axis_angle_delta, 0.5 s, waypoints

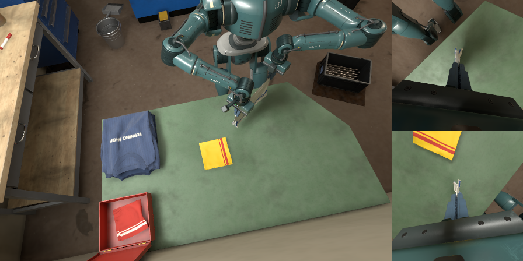R 459 -158 987, -1 -1 -100, -78 -62 2, 2. L 287 51 986, -1 -1 -100, 78 63 -1, 3. Base. Camera 876 -348 1843, -39 -2 -92, 14 99 -8

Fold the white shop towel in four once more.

right position: -0.6 0.0 -0.5; rotation: -0.04 0.03 1.00 6.8; gripper: 0.0
left position: -3.0 -2.0 -0.5; rotation: -0.05 0.12 0.99 6.6; gripper: 0.6
base: 0.0 0.0 0.0
